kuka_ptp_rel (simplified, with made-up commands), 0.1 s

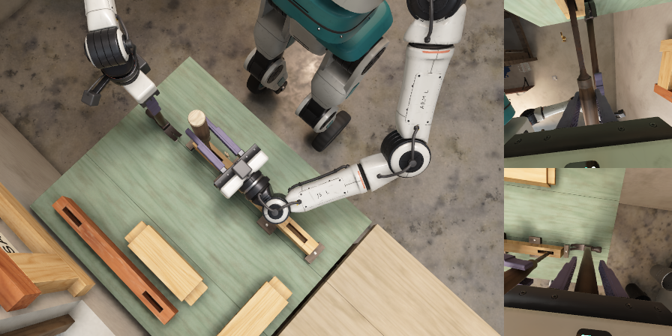R joints 90 24 -92 80 -88 89 57, 520 -110 206, -2 0 -100, -2 -100 0, 54. L joints 41 35 -60 68 -21 67 69, 484 28 218, -3 -99 13, 100 -3 1, 34. Torso joints 388. Base. Camera 612 318 1144, -15 -14 -98, -69 72 0

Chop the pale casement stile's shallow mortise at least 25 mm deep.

R: PTP_REL {A1 0.03, A2 -0.07, A3 -0.01, A4 -0.08, A5 -0.02, A6 0.02, A7 -0.02}
L: GRIP(24.3)
